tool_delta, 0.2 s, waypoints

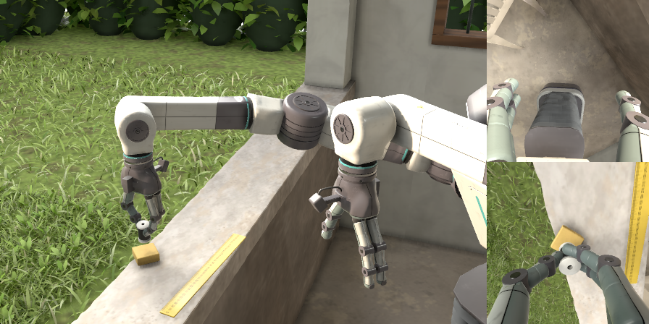R -216 668 1072, 0 100 0, 85 0 -52, 3, tips 0 -13 144, 12 1 145, -12 14 146. L 178 567 819, 0 100 0, -40 0 92, 126, tips 0 75 145, 12 -74 147, -12 -74 147. Camera 752, 0 43 90, 100 0 0

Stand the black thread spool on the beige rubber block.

R500500501500499500497t500506498i500499499m500490497 L500500500500500500500
